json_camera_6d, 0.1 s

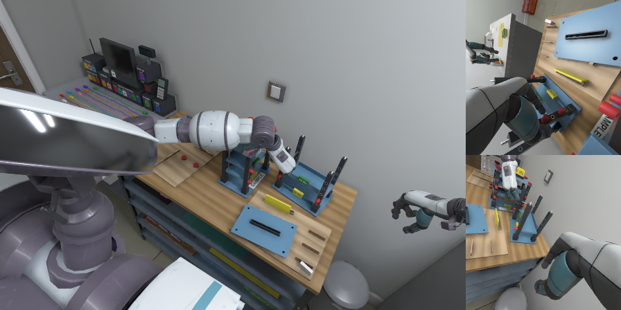R 562 221 818, -6 73 68, -20 -68 71, 16, tips 22 32 153, 23 84 155, 9 54 92. L 210 42 1046, 19 13 97, -68 -70 22, 15, tips 22 -34 153, 23 -82 155, 9 -55 89. Base. Camera 890, 5 -74 -67
{"right": {"position": [0.562, 0.221, 0.818], "rotation": [-0.977, 0.096, -0.189, -0.203, -0.677, 0.708], "gripper": 0.016, "thumb": [0.022, 0.032, 0.153], "index": [0.023, 0.084, 0.155], "middle": [0.009, 0.054, 0.092]}, "left": {"position": [0.210, 0.042, 1.046], "rotation": [-0.708, 0.705, 0.044, -0.681, -0.698, 0.222], "gripper": 0.015, "thumb": [0.022, -0.034, 0.153], "index": [0.023, -0.082, 0.155], "middle": [0.009, -0.055, 0.089]}, "base": [0.000, 0.000, 0.000]}

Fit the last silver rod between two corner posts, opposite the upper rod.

{"right": {"position": [0.562, 0.221, 0.818], "rotation": [-0.977, 0.096, -0.189, -0.204, -0.677, 0.708], "gripper": 0.016, "thumb": [0.022, 0.032, 0.153], "index": [0.023, 0.085, 0.155], "middle": [0.009, 0.054, 0.093]}, "left": {"position": [0.209, 0.043, 1.045], "rotation": [-0.708, 0.705, 0.044, -0.681, -0.698, 0.222], "gripper": 0.014, "thumb": [0.022, -0.035, 0.153], "index": [0.023, -0.081, 0.155], "middle": [0.009, -0.055, 0.092]}, "base": [0.000, 0.000, 0.000]}
